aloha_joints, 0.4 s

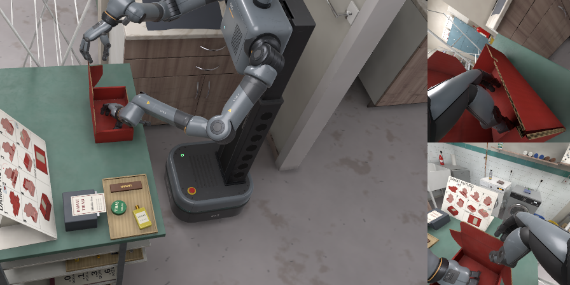R joints 44 20 -28 100 32 -83 53, 637 3 317, -4 39 -92, 100 8 -1, 34, tips 17 22 123, 26 72 125, 6 72 125, -15 72 121. L joints 36 42 -57 88 76 -37 -61, 588 83 20, 35 -4 -94, -1 100 -4, 80, tips 17 1 123, 28 -95 125, 6 -95 125, -17 -94 121. Torso joints 800. Base. Camera 783 1263 1580, -31 -52 -79, -95 25 20
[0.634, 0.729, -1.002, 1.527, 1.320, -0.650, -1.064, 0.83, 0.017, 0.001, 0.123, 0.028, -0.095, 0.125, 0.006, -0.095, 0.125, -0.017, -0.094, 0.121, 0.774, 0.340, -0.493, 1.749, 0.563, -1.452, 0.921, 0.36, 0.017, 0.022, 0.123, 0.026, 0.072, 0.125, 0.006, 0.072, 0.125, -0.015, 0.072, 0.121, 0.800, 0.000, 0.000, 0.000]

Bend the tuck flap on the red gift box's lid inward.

[0.632, 0.707, -1.008, 1.481, 1.353, -0.646, -1.109, 0.68, 0.022, -0.002, 0.124, 0.028, -0.094, 0.125, 0.006, -0.095, 0.125, -0.017, -0.095, 0.121, 0.841, 0.296, -0.496, 1.609, 0.521, -1.389, 0.972, 0.35, 0.017, 0.021, 0.123, 0.026, 0.072, 0.125, 0.006, 0.072, 0.125, -0.015, 0.072, 0.121, 0.799, 0.000, 0.000, 0.000]
